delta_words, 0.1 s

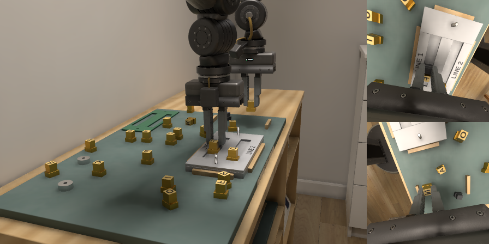R 165 217 920, 2 100 -1, -93 2 36, 15. L 61 253 742, 3 100 -1, 93 -3 -36, 15. Base. Camera 307, -1 28 96, 100 3 0

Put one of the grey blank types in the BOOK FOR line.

R right 0 close 15 L right 1 down 1 near 1 tipaway 1 tipleft 2 close 15
